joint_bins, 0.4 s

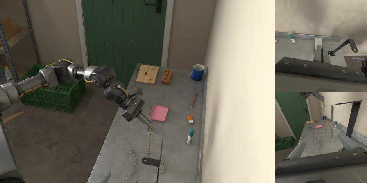R joints -7 28 3 140 -38 -27 -138, 465 -196 174, 82 56 -12, 57 -81 12, 110. L joints 91 12 -75 83 -51 -12 -82, 665 -87 300, 45 -67 -59, -83 -56 0, 3. Torso joints 692. Camera 161 -758 1168, 42 65 -64, 85 -53 2

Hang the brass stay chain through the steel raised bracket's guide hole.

128 128 128 128 128 128 128 255 125 129 127 129 130 127 126 0 128
